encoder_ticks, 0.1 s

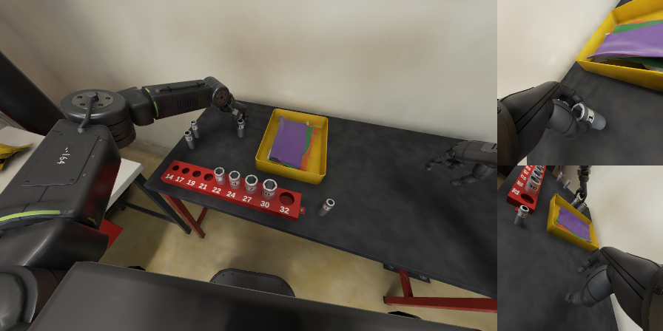R joints 91 98 -81 112 108 -64 -37, 419 -420 178, 10 -10 -99, 70 71 0, 25, tips 12 13 105, 13 66 105, 5 37 62, -8 34 56, -18 33 50. L joints 92 28 -105 67 90 -41 12, 679 123 66, 0 0 -100, -87 49 0, 23, tips 13 -23 104, 20 -59 105, 5 -58 105, -8 -34 48, -18 -34 44. Torso joints 592. Base. Head 8 52. Camera 128 9 505, 61 9 -79, 14 -99 0
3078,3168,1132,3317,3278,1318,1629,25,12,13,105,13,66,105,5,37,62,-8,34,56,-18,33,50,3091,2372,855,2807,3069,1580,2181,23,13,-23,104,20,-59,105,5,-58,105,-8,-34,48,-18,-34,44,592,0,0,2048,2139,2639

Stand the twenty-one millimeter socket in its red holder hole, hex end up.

3069,3169,1140,3318,3280,1319,1628,25,12,14,105,13,65,105,5,37,62,-8,34,55,-18,33,50,3118,2377,859,2816,3084,1555,2178,8,15,-41,98,19,-48,102,5,-49,102,-9,-35,47,-18,-35,43,592,0,0,2048,2140,2639
